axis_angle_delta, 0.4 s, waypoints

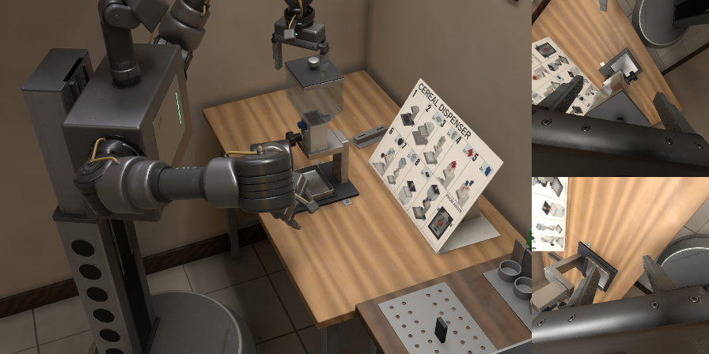R 444 -33 187, 25 43 -87, -30 -81 -49, 67. L 427 155 475, 0 0 -100, -93 38 0, 110. Base. Camera 597 -1283 1342, -14 76 -64, 99 14 -5

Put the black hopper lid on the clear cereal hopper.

done
